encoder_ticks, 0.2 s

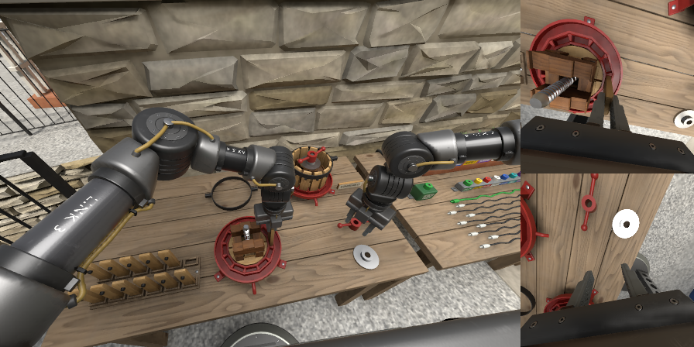R joints 101 53 -124 125 -65 -8 -145, 400 -350 211, 0 1 -100, -83 -56 0, 50. L joints 91 -16 -116 80 -64 5 11, 446 -85 171, 0 1 -100, 7 -100 -1, 11. Torso joints 880. Base. Camera 130 -10 776, 68 -8 -73, -12 -99 0
3202,2647,633,3471,1309,1958,394,50,3080,1861,724,2957,1317,2106,2176,11,880,0,0,2048

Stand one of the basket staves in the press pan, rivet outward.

3202,2646,633,3470,1309,1958,394,50,3075,1860,721,2953,1320,2103,2174,0,880,0,0,2048
